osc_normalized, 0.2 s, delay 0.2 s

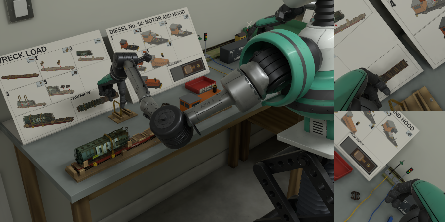R 488 -245 164, 13 3 -99, 95 27 13, 60, tips 15 9 124, 24 84 126, 6 85 125, -10 40 66, -21 39 60. L 598 372 71, -1 0 -100, -100 -4 1, 37, tips 15 -11 124, 15 -82 125, 6 -44 74, -10 -40 66, -22 -39 60. Base. Camera -579 1026 786, 70 -52 -50, -61 -79 -2

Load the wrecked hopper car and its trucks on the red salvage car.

[0.000, 0.000, 0.000, 0.000, 0.000, 0.000, -0.25, 0.000, 0.000, 0.000, 0.000, 0.000, 0.000, 0.000, 0.000, 0.000, 0.000, 0.000, 0.000, 0.000, 0.000, 0.000, 0.003, 0.001, -0.004, 0.000, 0.000, 0.000, 0.23, 0.000, 0.000, 0.000, 0.000, 0.000, 0.000, 0.000, 0.000, 0.000, 0.000, 0.000, 0.000, 0.000, 0.000, 0.000, 0.000, 0.000, 0.000]
